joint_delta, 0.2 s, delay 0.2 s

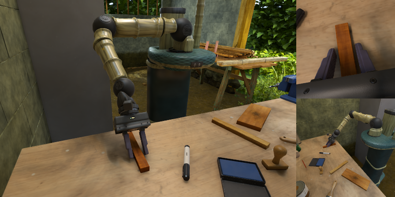R joints 82 86 52 104 -144 12 -124, 538 -298 19, 70 12 -71, 17 -98 1, 38. Torso joints 835. Camera 962 -359 386, -90 19 -39, 20 98 1

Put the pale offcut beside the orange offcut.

R501493501506502501502522
